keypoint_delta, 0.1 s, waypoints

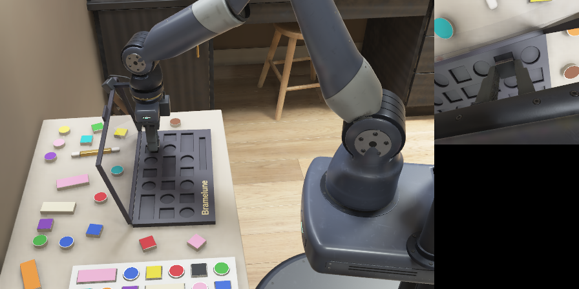R -151 747 914, 1 100 0, -4 0 100, 26. Base. Camera 781, -1 64 77, 100 1 0

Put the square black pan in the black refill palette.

R497500500499500504499500495 B500500500
